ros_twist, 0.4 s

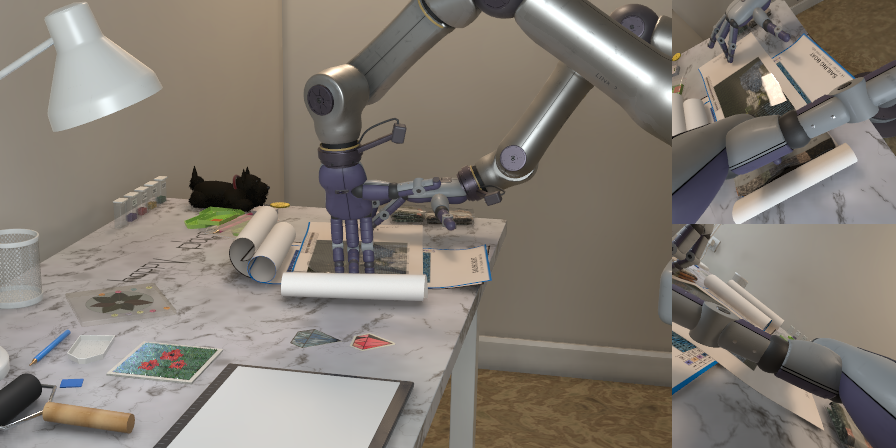R 641 168 726, 33 29 -90, 69 58 44, 98, tips 134 1 35, 28 116 137, 6 116 138, -21 151 116. L 453 462 794, -42 34 -84, -55 65 53, 82, tips 134 0 35, 28 -115 137, 5 -83 138, -18 -116 134. Camera -645 1591 1284, 69 -68 -26, -70 -71 0

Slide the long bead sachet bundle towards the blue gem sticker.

right_twist: {linear: {x: 0.000, y: 0.000, z: 0.000}, angular: {x: 0.00, y: 0.00, z: 0.00}}
right_gripper: {position: 0.083}
right_thumb: {thumb_x: 0.000, thumb_y: 0.000, thumb_z: 0.000}
right_index: {index_x: 0.000, index_y: 0.000, index_z: 0.000}
right_middle: {middle_x: 0.000, middle_y: 0.000, middle_z: 0.000}
right_ring: {ring_x: 0.000, ring_y: 0.000, ring_z: 0.000}
left_twist: {linear: {x: 0.000, y: 0.000, z: 0.000}, angular: {x: 0.00, y: 0.00, z: 0.00}}
left_gripper: {position: 0.082}
left_thumb: {thumb_x: 0.000, thumb_y: 0.000, thumb_z: 0.000}
left_index: {index_x: 0.000, index_y: 0.000, index_z: 0.000}
left_middle: {middle_x: 0.000, middle_y: 0.000, middle_z: 0.000}
left_ring: {ring_x: 0.000, ring_y: 0.000, ring_z: 0.000}
